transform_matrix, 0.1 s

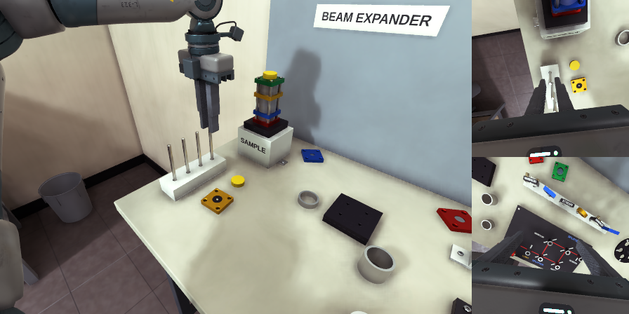R 365 -373 240, 0 0 -100, 0 -100 0, 128. L 577 293 140, 0 0 -100, -36 -93 0, 22. Base. Head 23 35. Camera 134 34 396, 76 32 -57, 39 -92 0
right matrix: 1.000 0.000 -0.002 0.365 0.000 -1.000 0.001 -0.373 -0.002 -0.001 -1.000 0.240; gripper: 0.128
left matrix: 0.934 -0.358 0.000 0.577 -0.358 -0.934 -0.001 0.293 0.001 0.001 -1.000 0.140; gripper: 0.022
base: 0.000 0.000 0.000
head: 0.402 0.605

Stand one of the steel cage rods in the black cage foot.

left matrix: 0.934 -0.357 0.000 0.577 -0.357 -0.934 -0.002 0.294 0.001 0.002 -1.000 0.106
